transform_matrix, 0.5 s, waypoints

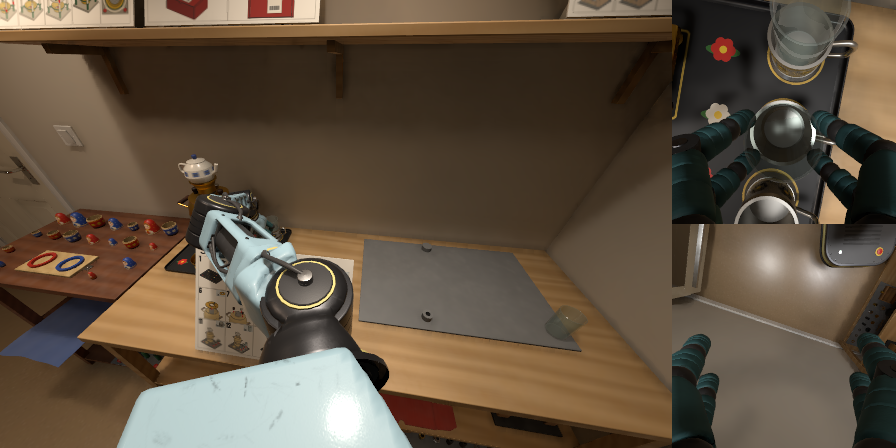R 329 -478 1209, 0 0 -100, 0 100 0, 112, tips 19 -66 131, 19 66 131, -19 66 131, -19 -66 131. L -79 830 893, 7 35 -93, 98 -19 0, 42, tips 18 29 130, 19 -30 131, -19 -28 131, -19 28 131. Base. Head 78 36. Camera 68 86 1456, 17 79 -59, 98 -21 0
right matrix: -1.000 0.001 -0.001 0.329 0.001 1.000 0.001 -0.478 0.001 0.001 -1.000 1.209; gripper: 0.112; thumb: 0.019 -0.066 0.131; index: 0.019 0.066 0.131; middle: -0.019 0.066 0.131; ring: -0.019 -0.066 0.131
left matrix: 0.176 0.982 0.073 -0.079 0.915 -0.191 0.355 0.830 0.362 0.005 -0.932 0.893; gripper: 0.042; thumb: 0.018 0.029 0.130; index: 0.019 -0.030 0.131; middle: -0.019 -0.028 0.131; ring: -0.019 0.028 0.131
base: 0.000 0.000 0.000
head: 1.362 0.625

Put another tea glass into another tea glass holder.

right matrix: -1.000 0.001 -0.002 0.329 0.001 1.000 0.000 -0.477 0.002 0.000 -1.000 1.209
left matrix: 0.176 0.982 0.072 -0.079 0.916 -0.190 0.353 0.830 0.360 0.004 -0.933 0.893; gripper: 0.065; thumb: 0.018 0.041 0.131; index: 0.019 -0.040 0.130; middle: -0.019 -0.042 0.131; ring: -0.019 0.041 0.131
